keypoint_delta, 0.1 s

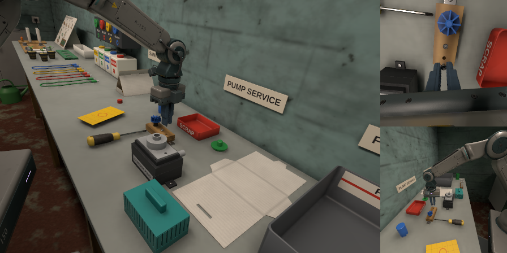R -46 323 652, 0 100 -1, 65 1 76, 9. Base. Camera 400, 5 46 89, 100 -10 0

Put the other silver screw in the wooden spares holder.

R499515500507500509495500495 B500500500
